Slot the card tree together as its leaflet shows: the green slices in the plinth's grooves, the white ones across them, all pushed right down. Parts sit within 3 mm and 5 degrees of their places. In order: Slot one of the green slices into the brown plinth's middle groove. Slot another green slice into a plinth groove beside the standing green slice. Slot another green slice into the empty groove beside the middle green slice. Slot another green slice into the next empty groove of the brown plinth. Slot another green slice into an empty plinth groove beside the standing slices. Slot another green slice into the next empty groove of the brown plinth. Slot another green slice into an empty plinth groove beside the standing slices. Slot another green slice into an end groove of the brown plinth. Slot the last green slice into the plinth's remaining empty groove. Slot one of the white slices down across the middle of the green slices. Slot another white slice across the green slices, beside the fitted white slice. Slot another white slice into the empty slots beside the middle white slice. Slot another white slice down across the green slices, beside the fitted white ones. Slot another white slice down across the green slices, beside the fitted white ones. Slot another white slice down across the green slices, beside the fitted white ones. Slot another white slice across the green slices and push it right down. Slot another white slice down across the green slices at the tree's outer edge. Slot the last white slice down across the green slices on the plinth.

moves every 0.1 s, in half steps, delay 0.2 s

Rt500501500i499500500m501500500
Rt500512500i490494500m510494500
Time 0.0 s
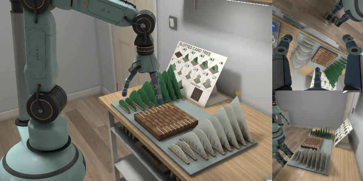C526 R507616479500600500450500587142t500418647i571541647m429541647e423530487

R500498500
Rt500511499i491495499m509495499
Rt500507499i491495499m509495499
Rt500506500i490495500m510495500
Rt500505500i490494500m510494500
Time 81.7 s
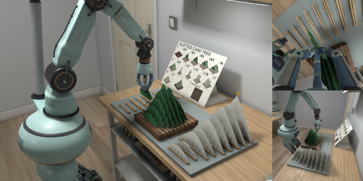C526 R511666597498600499587502451000t500492646i508504646m494502646e456544568

R599488471498498502500
R594498458500498502500
R581508443500500502500
R569514430498500502500
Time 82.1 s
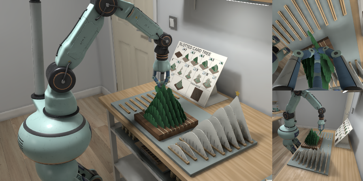C526 R532663591495600498587503452000t500492646i508504646m494502646e467552567

R557518423
R546522424
R533526436500500500500
R521528453
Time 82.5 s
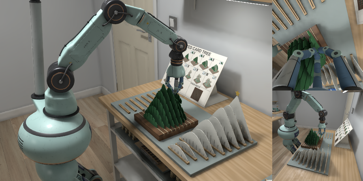C526 R545667574494600498587504452000t500492646i508504646m494502646e476559562

R511530472498500500500
R506524485
R501514494
hold
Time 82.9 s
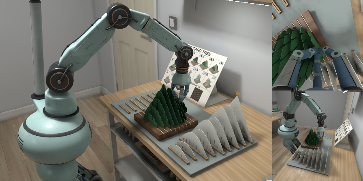C526 R548672567494600497587504452000t500492646i508504646m494502646e480562559

hold
R500504500500502500500
R500512500500504500500
R500516500
R500516500500500502500
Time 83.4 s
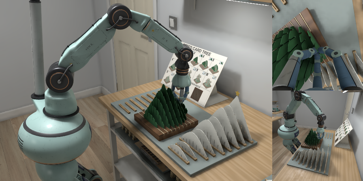C526 R548674567494600497587504451000t500492646i508504646m494502646e481563559

R502512500493500511500
R502508500487500522500
R502506502483500529500i489494494
R502506502481500530500
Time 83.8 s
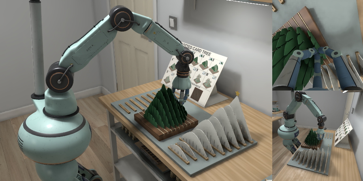C526 R548676567488599494586507450000t500492646i508505646m494502646e485568561

R500506500482500525500
R500506500487500520500
R500502502493500513500
hold
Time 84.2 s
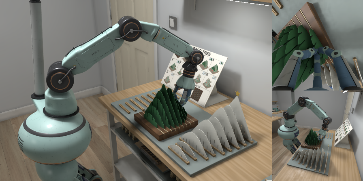C526 R548677567469593482584518448000t500492646i508504646m494502646e492581564

hold
hold
hold
Rt500506497i490495495m509496495
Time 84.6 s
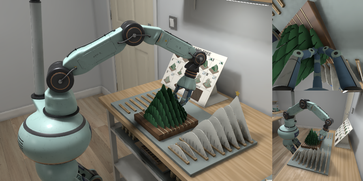C526 R548677567466592480583520448000t500491646i508505646m494502646e493583564

Rt500501498i496498497m503500497
Rt500495500i502502500m495504500
Rt500494501i505503501m493505501
Rt500493501i505503501m493506501
Rt500495501i504503501
Rt500498500i502501500m498502500
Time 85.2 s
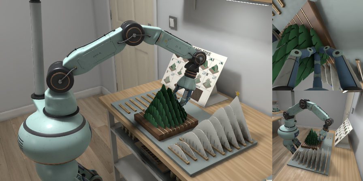C526 R548677567466592480583520448012t500486646i512507647m488506647e493583564

Rt500501500
Ri499499500m500499500
Rt500501500
R500496498
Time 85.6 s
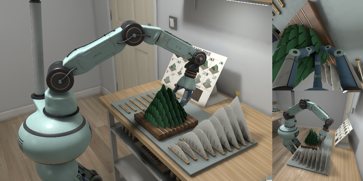C526 R548677567465592480583520448016t500484646i514508647m486508647e493583564

R500488500
R500480500
R500474500
R502468500500494498500t500498500i502501500m498501500
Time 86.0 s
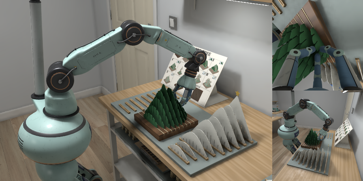C526 R548675567465592480583520448015t500485646i513507647m486507647e492581564

R503460505503486495500
R506452508506476493500m499501500
R510450510508470492500
R513452513509468490500
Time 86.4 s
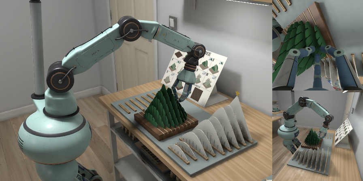C526 R549666567471593479589518457018t500483646i515508647m485508647e489575564

R515454514509466490500
R513458513510464492500
R513458513510464492500
R513460513512466492500
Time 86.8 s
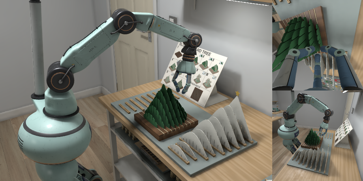C526 R552657570483596479598513483019t500483646i515508647m485508647e483567565

R513462515512466492500
R515462514512466492500
R515462514513466495500
R517460514513466497500
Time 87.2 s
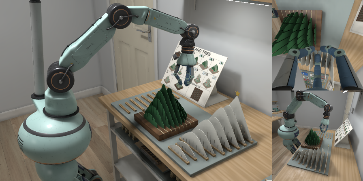C526 R556648574494599485599508510019t500483646i515508647m485508647e479562564

R517460514513466497500
R517458516513466497500
R519454517513468497500
R517458514511472498500
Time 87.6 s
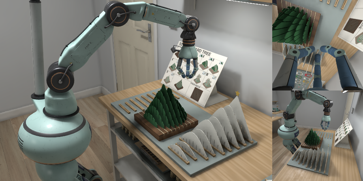C526 R559639577499600493593503536019t500483646i515508647m485508647e477559563

R514466511508480500500
R511478507506488499500
R505490503
hold
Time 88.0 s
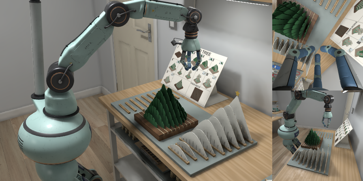C526 R563632580500600500587500550019t500483646i515508647m485508647e478560562

hold
hold
B500497500
B500493500
B500489500
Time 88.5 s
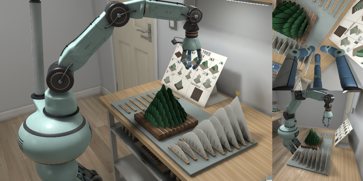C526 R563631580501600500586499550019t500483646i515508647m485508647e478560561

B500484500
B500479500
B500476500
B500472500
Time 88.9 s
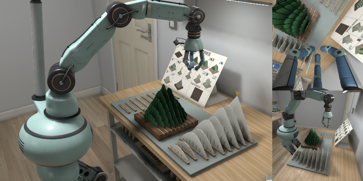C526 R566631574501600500586499550019t500483646i515508647m485508647e481560556

B501470500
B501467500
B500465501
B500464501
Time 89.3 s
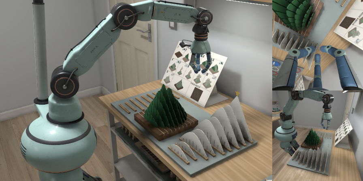C526 R573631563501600500586499550019t500483646i515508647m485508647e488560545

B500463500
B500463500
B501464500
B501465500
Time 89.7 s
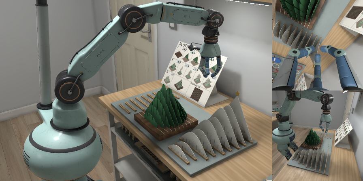C526 R581631549501600500586499550019t500483646i515508647m485508647e497560531

B500466500
B500468500
B500470500
B500474500
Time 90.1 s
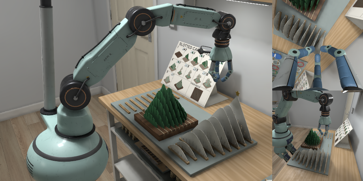C526 R589631536501600500586499550019t500483646i515508647m485508647e504560518

B500478500
B501482500
B501486501
B500491501
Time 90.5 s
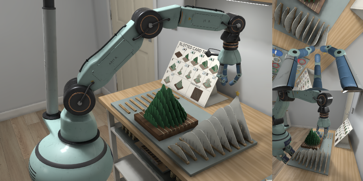C526 R594631527501600500586499550019t500483646i515508647m485508647e510560509

B500496500
hold
hold
hold
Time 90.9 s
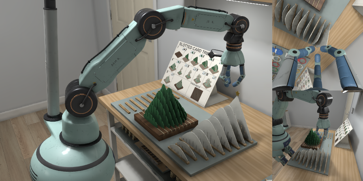C526 R596631526501600500586499551019t500483646i515508647m485508647e511560507

hold
hold
hold
R506480501
R515464506
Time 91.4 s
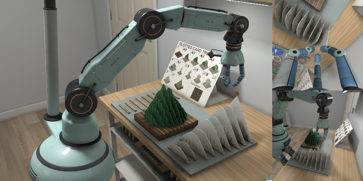C526 R596631526501600500586499551019t500483646i515508647m485508647e511560507

R530472513
R543494518
R543524518
R533548516
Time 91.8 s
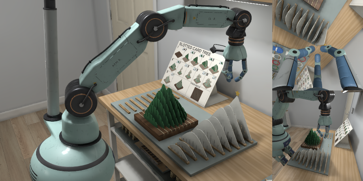C526 R600626528501600500586499550019t500483646i515508647m485508647e517568509

R519550508
R507540504
R500522500
R500508500
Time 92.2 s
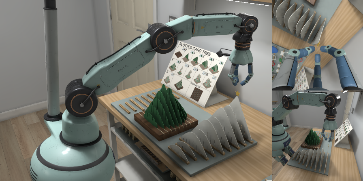C526 R607635530500600500586500551019t500483646i515508647m485508647e522576510

hold
hold
R502518500
R503536503t500505500i495497500m504498500
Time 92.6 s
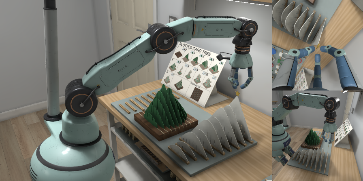C526 R607636530501600500586499551019t500483646i515508647m485508647e522575510

R503540503
R503534503t500505500i495497500m504498500
R501520502t500505500i495497500m505497500
Rt500505500i495497500
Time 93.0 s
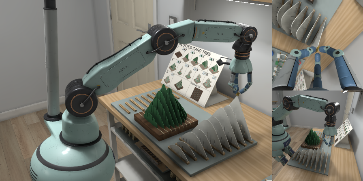C526 R607644531500600500586499551010t500487647i511506647m488507647e523577511

R500500500t500505500i495497500m505497500
Rt500501500i496498499m501499500
Rt500504498i495496496m505497497
R500498500t500507495i491494493m508494494
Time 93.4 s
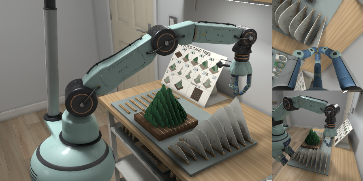C526 R607645531501600500586499551004t500490648i507505648m492505647e523577511

R500484500t500510494i490492492m511493492
R500466500500496500500m509494494
R490442506500488500500i491493494
R481424512498478500500t500509496m508494495
R464416521498472501500
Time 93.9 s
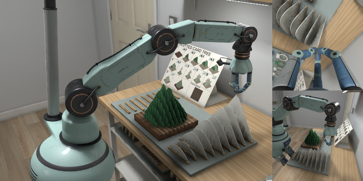C526 R607640531500600500585499553000t500491646i506504646m493504646e522576511

R452420528500468502500
R446428531500464502500i490493493m510494494
R442432530500462502500
R444440528500464502500
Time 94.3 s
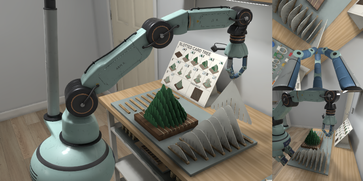C526 R599622536500600499571500570000t500491647i506504646m493504646e514566513

R445444526500464502500
R446446522500464500500
R446446520500466500500
R446446518500466502500
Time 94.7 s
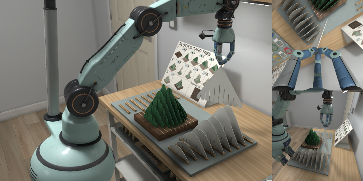C526 R586609542500600499549501587000t500491646i506504646m493504646e504555514

R447446516498464501500
R447446515498464501500
R445446514500464502500
R443448514500464500500
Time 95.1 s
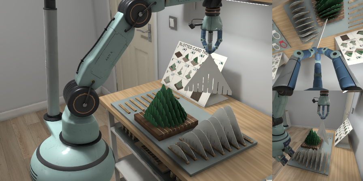C526 R575597546500600498524502597000t500491646i506504646m493504646e495548513

R440450513500464500500
R436452512500464502500
R433456513498464501500
R427464514498464500500
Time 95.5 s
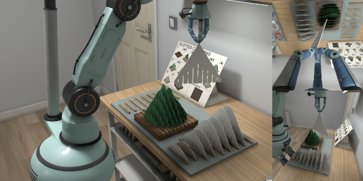C526 R562586549501600498496502600000t500491646i506504646m493504646e484541511

R418472516500466500500
R410486516500466502500
R410502518500466502500
R427518516500474500500
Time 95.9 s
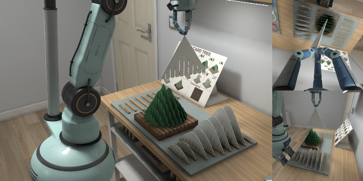C526 R545579552502600497470503595000t500491646i506504646m493504646e471535507

R444530512500480500500
R465534508500486502500
R483530504500490502500
R493518503
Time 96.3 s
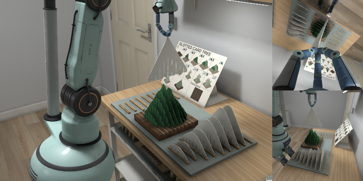C526 R530584555503600497452504588000t500491647i506504646m493504646e462532502

hold
hold
hold
R499512496
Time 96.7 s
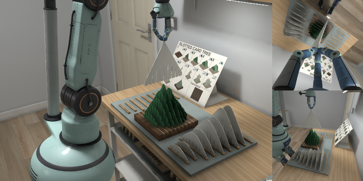C526 R528587556502600497449504586000t500491647i506504646m493504646e461532501

R498522491500502500500
R497520493
R499514498
R500514500
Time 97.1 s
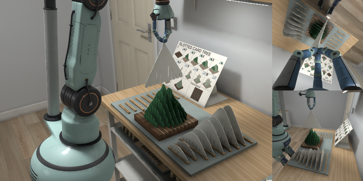C526 R528590555502600497450504587000t500491647i506504646m493504646e461531501

R500512500
R500508500
hold
hold
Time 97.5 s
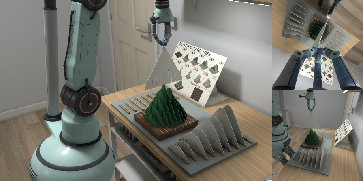C526 R528593555502600497450504587000t500491647i506504646m493504646e460531500

hold
R500538502
R501576502
R501590504
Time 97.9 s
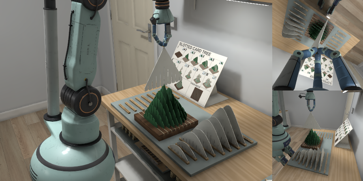C526 R528596555502600497450504587000t500491647i506504646m493504646e461531501

R501584504
R499560504
R500532502
R500512500
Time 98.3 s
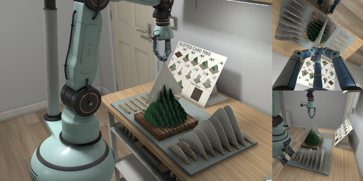C526 R528613556502600496450504587000t500491647i506504646m493504646e463532502

hold
hold
R504510501
R505518503
